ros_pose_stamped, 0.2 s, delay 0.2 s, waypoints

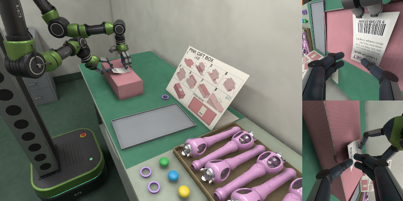R 416 -26 131, 86 -4 -51, 51 -3 86, 1, tips 0 -8 142, 12 10 145, -12 11 146. L 522 -45 129, 0 -57 -82, 0 82 -57, 39, tips 0 28 145, 12 -28 147, -12 -28 147. Base. Camera 137 -1061 628, 39 71 -58, 87 -48 0
right_pose: {position: {x: 0.4163, y: -0.0261, z: 0.1306}, orientation: {x: 0.628, y: 0.600, z: 0.344, w: 0.357}}
right_gripper: {position: 0.0014}
right_thumb: {thumb_x: 0.0000, thumb_y: -0.0079, thumb_z: 0.1419}
right_index: {index_x: 0.0115, index_y: 0.0105, index_z: 0.1448}
right_middle: {middle_x: -0.0115, middle_y: 0.0107, middle_z: 0.1458}
left_pose: {position: {x: 0.5216, y: -0.0446, z: 0.1291}, orientation: {x: -0.001, y: 0.955, z: -0.297, w: 0.001}}
left_gripper: {position: 0.0393}
left_thumb: {thumb_x: 0.0000, thumb_y: 0.0284, thumb_z: 0.1452}
left_index: {index_x: 0.0115, index_y: -0.0282, index_z: 0.1467}
left_middle: {middle_x: -0.0115, middle_y: -0.0276, middle_z: 0.1465}
base: {forward: 0.0000, left: 0.0000, turn_left: 0.000}

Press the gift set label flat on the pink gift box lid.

right_pose: {position: {x: 0.4153, y: -0.0260, z: 0.1308}, orientation: {x: 0.628, y: 0.600, z: 0.344, w: 0.356}}
right_gripper: {position: 0.0114}
right_thumb: {thumb_x: 0.0000, thumb_y: -0.0149, thumb_z: 0.1452}
right_index: {index_x: 0.0115, index_y: 0.0140, index_z: 0.1467}
right_middle: {middle_x: -0.0115, middle_y: 0.0140, middle_z: 0.1468}
left_pose: {position: {x: 0.5220, y: -0.0425, z: 0.1199}, orientation: {x: 0.000, y: 0.954, z: -0.299, w: 0.000}}
left_gripper: {position: 0.0664}
left_thumb: {thumb_x: 0.0000, thumb_y: 0.0560, thumb_z: 0.1470}
left_index: {index_x: 0.0115, index_y: -0.0278, index_z: 0.1465}
left_middle: {middle_x: -0.0115, middle_y: -0.0277, middle_z: 0.1465}
base: {forward: 0.0002, left: 0.0003, turn_left: 0.000}
